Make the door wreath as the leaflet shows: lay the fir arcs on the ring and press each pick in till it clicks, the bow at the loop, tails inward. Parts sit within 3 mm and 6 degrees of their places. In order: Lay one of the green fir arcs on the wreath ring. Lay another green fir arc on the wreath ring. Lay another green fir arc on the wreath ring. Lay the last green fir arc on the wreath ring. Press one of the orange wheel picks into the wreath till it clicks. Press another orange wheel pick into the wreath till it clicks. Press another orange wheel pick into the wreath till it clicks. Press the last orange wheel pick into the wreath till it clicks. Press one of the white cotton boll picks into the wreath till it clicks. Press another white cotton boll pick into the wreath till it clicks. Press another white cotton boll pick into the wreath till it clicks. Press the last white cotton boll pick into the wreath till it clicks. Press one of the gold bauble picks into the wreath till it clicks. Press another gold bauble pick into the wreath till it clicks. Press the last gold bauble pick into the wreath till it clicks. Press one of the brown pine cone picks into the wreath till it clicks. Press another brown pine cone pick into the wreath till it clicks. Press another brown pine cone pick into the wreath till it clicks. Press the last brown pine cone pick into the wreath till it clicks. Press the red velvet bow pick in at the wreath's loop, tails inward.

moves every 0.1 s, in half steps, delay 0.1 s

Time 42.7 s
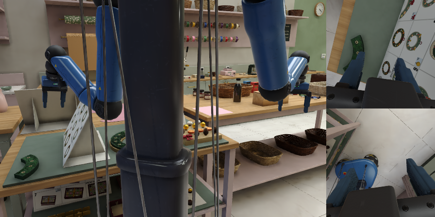C514 R647565507500600500594500467094e596528450 L377555495475595520585511552058e450544452

L458576434484506486500
L462580439486508484500
L466584439486508484500
L469588444488508486500
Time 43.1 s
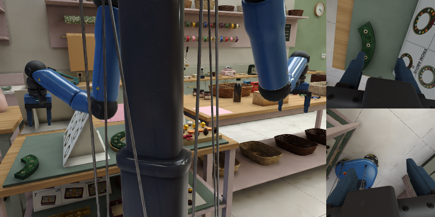C514 R647565507500600500594500467094e596528450 L367572481488599510589506545058e446543451

L474592448488506486500
L480596455489506489500
L485594464491506491500
L491578479493504495500
